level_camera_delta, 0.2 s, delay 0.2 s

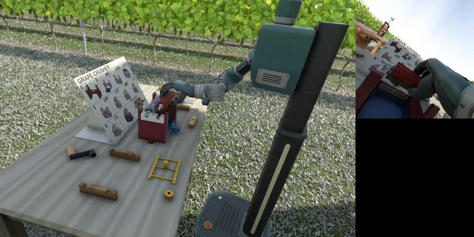R -20 384 865, -68 71 16, -69 -70 16, 35, tips 15 21 124, 21 71 125, 5 71 125, -13 71 122, -28 70 109. Base. Camera 1325, 4 48 88, 100 -8 0

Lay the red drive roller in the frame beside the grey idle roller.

R499501501502501500485t500533489i500485496m500492498r500495499l500498500 B500500500
